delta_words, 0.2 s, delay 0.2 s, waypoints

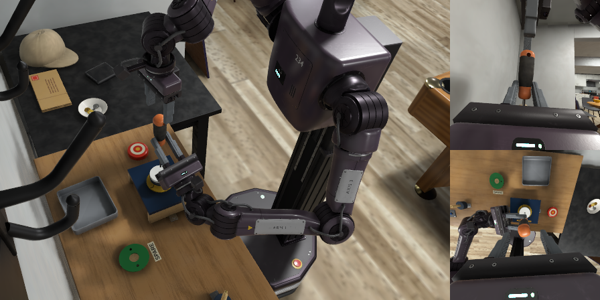R -80 682 693, -1 100 0, -63 0 78, 64. L -76 787 688, -56 -48 68, 77 0 63, 28. Base. Camera 1047, 9 76 64, 99 -12 0

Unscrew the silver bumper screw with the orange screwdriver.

R right 0 tipaway 0 L left 1 away 2 tipaway 0 close 28 B500500500
